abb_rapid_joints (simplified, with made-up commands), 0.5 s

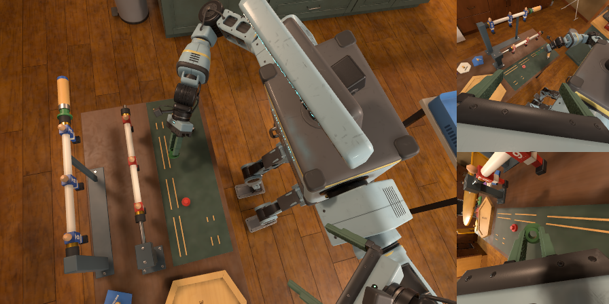R joints 66 66 -73 126 -121 31 52, 433 -164 89, 42 65 -64, 30 -76 -57, 24. L joints 55 101 26 120 -32 84 -2, 252 291 557, 37 -65 -66, -83 -55 8, 110. Torso joints 457. Base. Camera 445 239 1075, -19 -32 -93, -95 31 9
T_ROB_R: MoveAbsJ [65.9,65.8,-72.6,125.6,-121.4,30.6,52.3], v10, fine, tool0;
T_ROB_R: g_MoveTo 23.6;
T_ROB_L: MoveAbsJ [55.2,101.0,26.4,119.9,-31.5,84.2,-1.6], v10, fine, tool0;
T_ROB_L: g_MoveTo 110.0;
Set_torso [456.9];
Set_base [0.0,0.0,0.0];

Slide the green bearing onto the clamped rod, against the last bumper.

T_ROB_R: MoveAbsJ [62.0,74.4,-69.7,118.1,-73.2,18.1,12.9], v150, fine, tool0;
T_ROB_R: g_MoveTo 1.4;
T_ROB_L: MoveAbsJ [55.1,101.1,26.5,119.9,-31.4,84.2,-1.7], v10, fine, tool0;
Set_base [-0.1,-0.2,0.0];
